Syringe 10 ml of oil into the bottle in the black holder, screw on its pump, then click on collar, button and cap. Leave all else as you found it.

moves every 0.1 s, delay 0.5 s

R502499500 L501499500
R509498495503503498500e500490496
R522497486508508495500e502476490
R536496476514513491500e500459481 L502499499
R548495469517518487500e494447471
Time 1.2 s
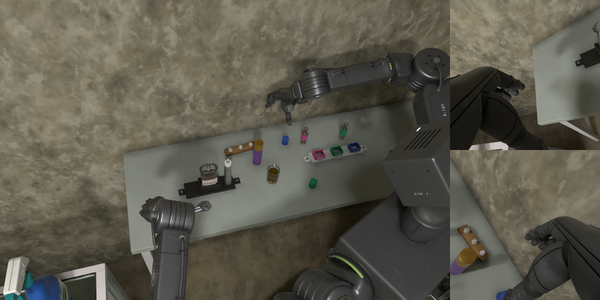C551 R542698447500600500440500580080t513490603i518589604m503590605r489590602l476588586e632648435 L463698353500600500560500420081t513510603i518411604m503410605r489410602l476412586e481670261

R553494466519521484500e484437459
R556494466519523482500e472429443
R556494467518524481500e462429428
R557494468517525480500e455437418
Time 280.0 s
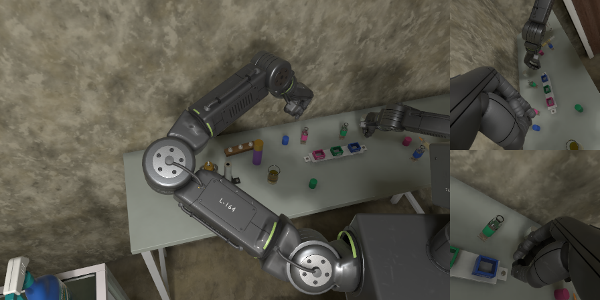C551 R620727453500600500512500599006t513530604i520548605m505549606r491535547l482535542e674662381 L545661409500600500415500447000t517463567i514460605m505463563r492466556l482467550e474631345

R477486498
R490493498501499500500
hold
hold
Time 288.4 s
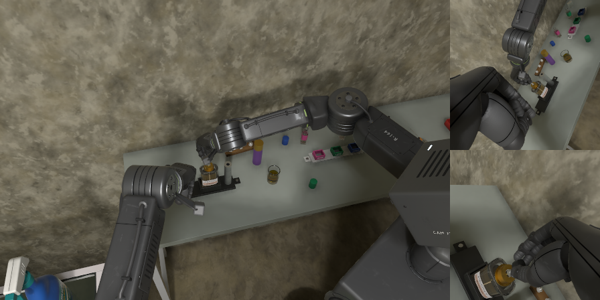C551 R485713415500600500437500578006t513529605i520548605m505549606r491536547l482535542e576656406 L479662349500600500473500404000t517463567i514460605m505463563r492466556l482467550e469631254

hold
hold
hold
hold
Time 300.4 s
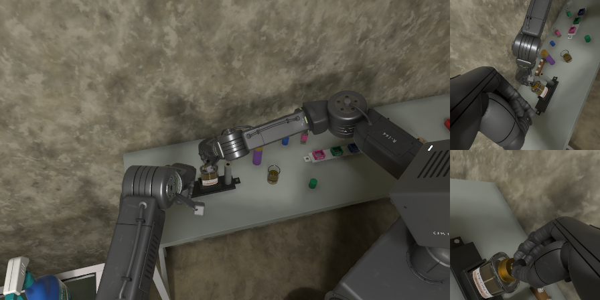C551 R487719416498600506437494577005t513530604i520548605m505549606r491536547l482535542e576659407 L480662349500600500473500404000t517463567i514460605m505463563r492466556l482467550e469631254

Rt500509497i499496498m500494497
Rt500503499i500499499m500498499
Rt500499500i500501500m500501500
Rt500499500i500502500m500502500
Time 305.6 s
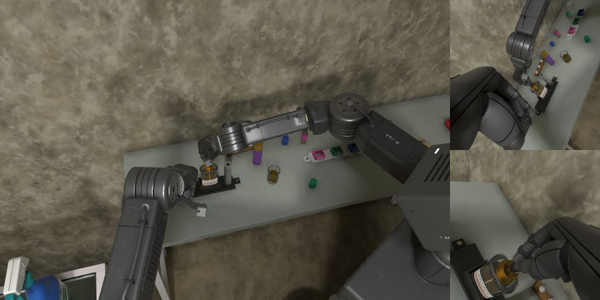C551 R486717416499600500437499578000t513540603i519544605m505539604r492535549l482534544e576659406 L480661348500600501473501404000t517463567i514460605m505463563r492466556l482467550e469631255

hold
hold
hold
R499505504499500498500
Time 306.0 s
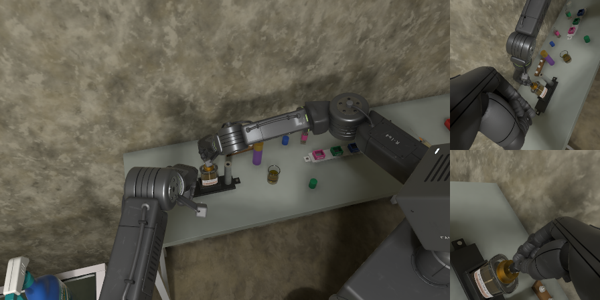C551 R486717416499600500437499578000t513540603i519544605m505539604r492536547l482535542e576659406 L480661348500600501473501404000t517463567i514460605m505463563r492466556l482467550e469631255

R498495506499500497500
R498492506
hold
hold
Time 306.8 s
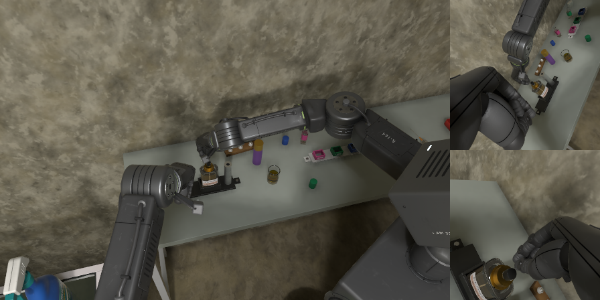C551 R485716418502600499437502578000t513539604i519544605m505539604r492536547l482535542e575659406 L479662350500600500473500404000t517463567i514460605m505463563r492466556l482467550e469631255

R500501501
Rt500509496i499494498m500497498r499501499l500501500
R501500500t499502499i500498499m500501500
Rt499501499r500500501l500500501
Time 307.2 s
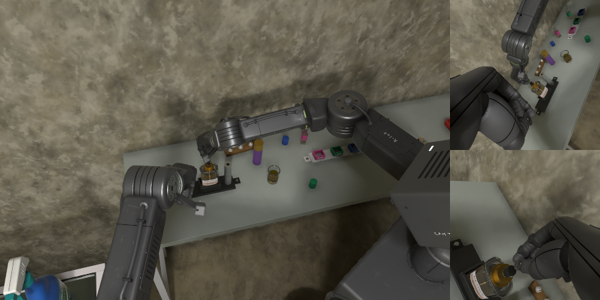C551 R486715417501600500437501578000t513539604i519544605m505539604r492536547l482535542e575658406 L480661349500600501473501404000t517463567i514460605m505463563r492466556l482467550e469631254

Ri500498500r500499503l501499502
Rl501498503
Rr500499502
Rr500499501
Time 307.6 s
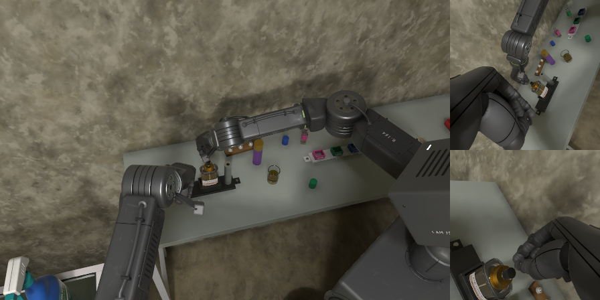C551 R485715418501600499437501578000t513539604i520545605m505540604r492536547l482535542e575658406 L479662349500600500473500404000t517463567i514460605m505463563r492466556l482467550e469631254

Rt500503499r500499501l500500501
Rr500500501
Ri499498499
hold
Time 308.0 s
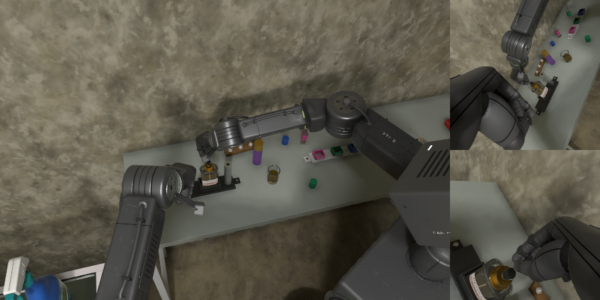C551 R485715418501600499437501578000t513538604i520545606m505541605r491535549l482534545e575658406 L479661349500600500473500404000t517463567i514460605m505463563r492466556l482467550e469631254

hold
Rm499500500
Rt500502499
hold
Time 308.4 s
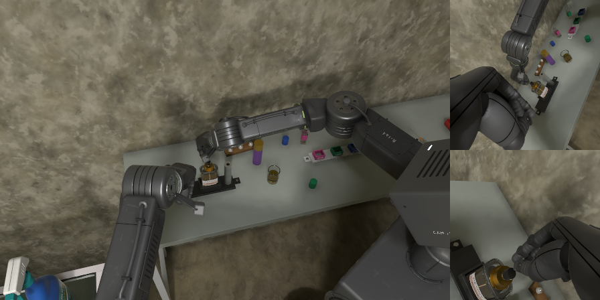C551 R485715418501600499437501578000t514538604i520544606m505541604r492535551l482534546e575658406 L480661349500600500473500404000t517463567i514460605m505463563r492466556l482467550e469631254

hold
hold
hold
Rt500503499m501499500
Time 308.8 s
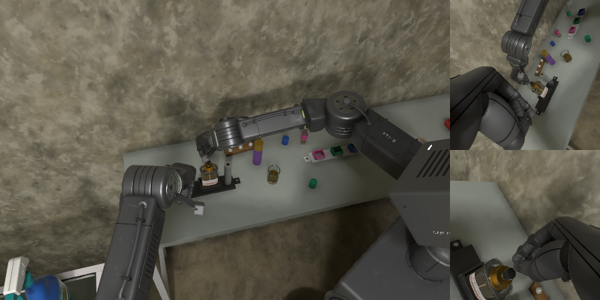C551 R485715418501600499437501578000t513538604i520544606m504541605r492535551l482534546e575658406 L479662349500600500473500404000t517463567i514460605m505463563r492466556l482467550e469631254

hold
hold
hold
hold
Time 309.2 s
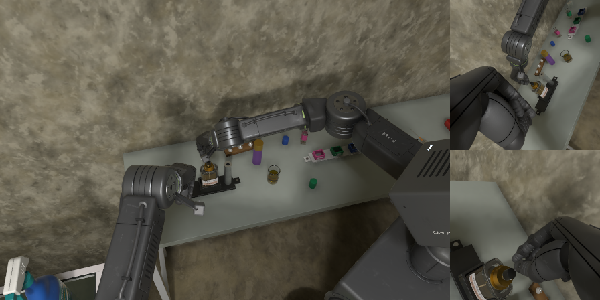C551 R485715418501600499437501578000t513537603i520544606m504541605r492535551l482534546e575658406 L479662349500600500473500404000t517463567i514460605m505463563r492466556l482467550e469631254

hold
hold
hold
hold
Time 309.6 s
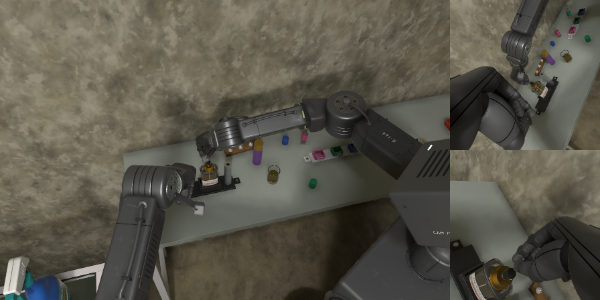C551 R485715418501600499437501578000t513537604i520544606m505541605r492535551l482534546e575658406 L479662349500600500473500404000t517463567i514460605m505463563r492466556l482467550e469631254

hold
hold
hold
hold
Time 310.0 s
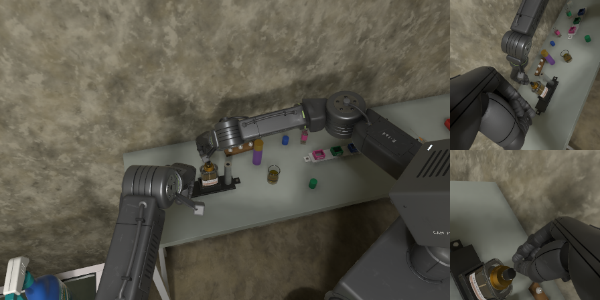C551 R485715418501600499437501578000t513537604i520544606m505541605r492535551l482534546e575658406 L479662349500600500473500404000t517463567i514460605m505463563r492466556l482467550e469631254

hold
Rt500502499
hold
hold
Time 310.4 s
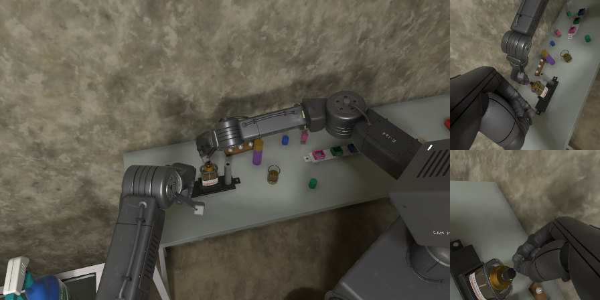C551 R485715418501600499437501578000t513537604i520544606m505541605r492535551l482534546e575658406 L479662349500600500473500404000t517463567i514460605m505463563r492466556l482467550e469631254

hold
hold
hold
hold
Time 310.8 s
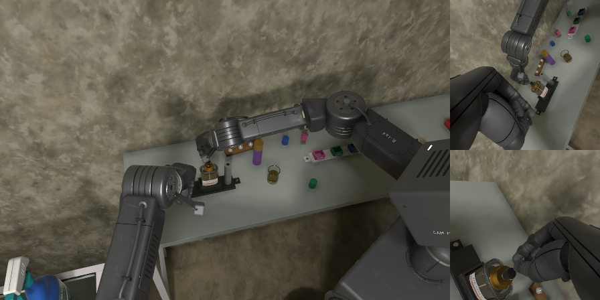C551 R485715418501600499437501578000t513537603i520544606m505541605r492535551l482534546e575658406 L479662349500600500473500404000t517463567i514460605m505463563r492466556l482467550e469631254

hold
hold
hold
hold
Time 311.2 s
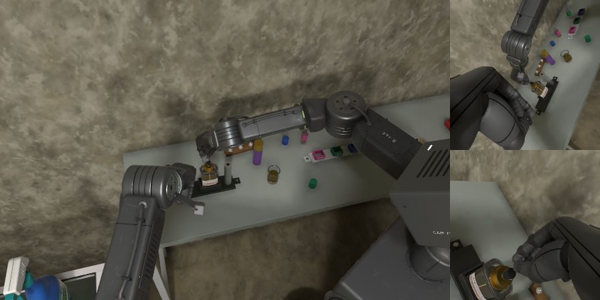C551 R485715418501600499437501578000t513537603i520544605m505541605r492535551l482534546e575658406 L479662349500600500473500404000t517463567i514460605m505463563r492466556l482467550e469631254

hold
hold
hold
hold
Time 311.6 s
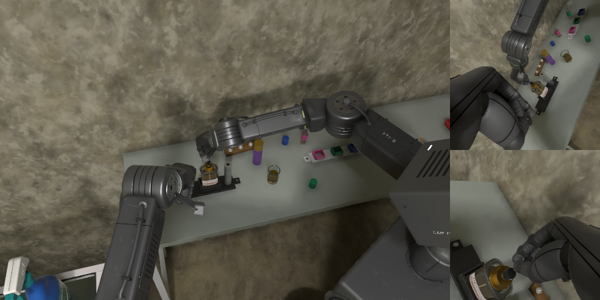C551 R485715418501600499437501578000t513537603i520544605m505541605r492535551l482534546e575658406 L479662349500600500473500404000t517463567i514460605m505463563r492466556l482467550e469631254

hold
hold
hold
Rm499500500
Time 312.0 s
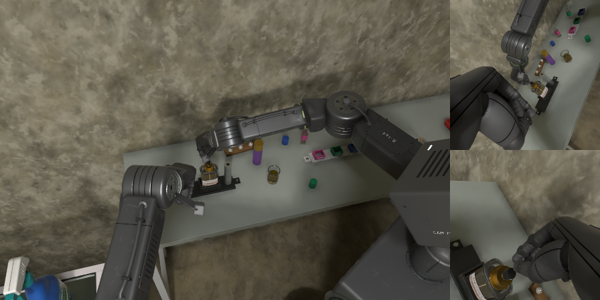C551 R485715418501600499437501578000t513537603i520544605m505541605r492535551l482534546e575658406 L479662349500600500473500404000t517463567i514460605m505463563r492466556l482467550e469631254

hold
hold
hold
hold
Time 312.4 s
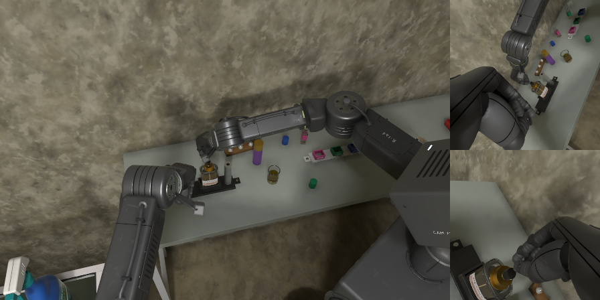C551 R485715418501600499437501578000t513537603i520544605m505541605r492535551l482534546e575658406 L479662349500600500473500404000t517463567i514460605m505463563r492466556l482467550e469631254

Rm501500500
hold
Rm501499500
Rt500503499
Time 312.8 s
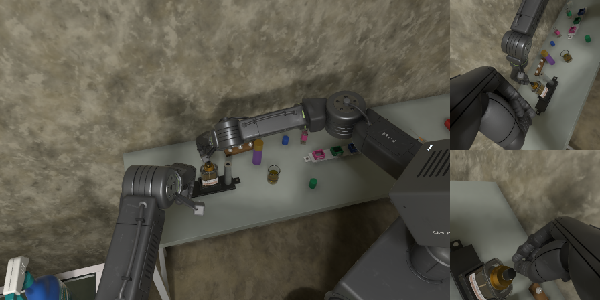C551 R485715418501600499437501578000t513537603i520544605m504541605r492535551l482534546e575658406 L479662349500600500473500404000t517463567i514460605m505463563r492466556l482467550e469631254

hold
hold
Rt500503499
hold
